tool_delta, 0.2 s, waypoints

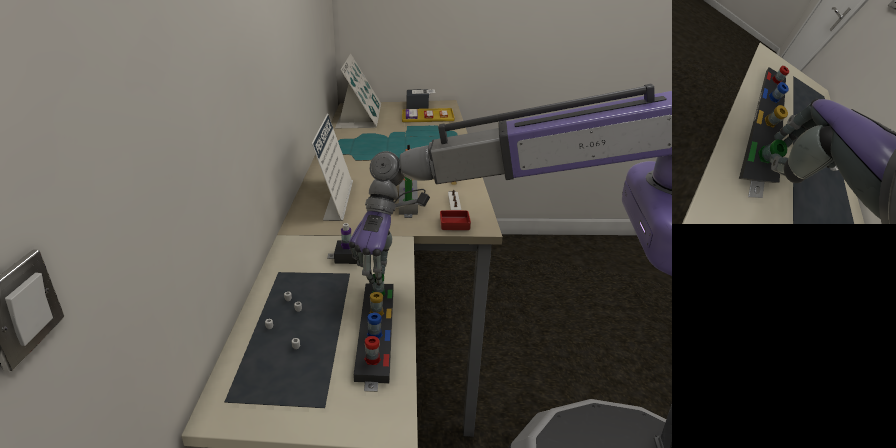R 55 605 926, 1 100 1, -44 1 -90, 19, tips 15 29 122, 24 63 123, 6 63 123, -8 29 66, -17 31 57. Base. Camera 671, -3 46 89, 100 6 0

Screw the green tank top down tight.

R501499501499500558485t501515495i499493498m499490496r500500497l501500501 B500500500
